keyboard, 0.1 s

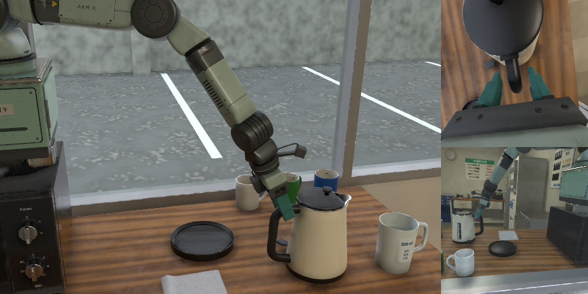R 158 542 1003, 38 92 9, 24 -1 -97, 50. Camera 725, 0 36 93, 100 -1 0

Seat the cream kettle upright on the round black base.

> d5 f10 w1
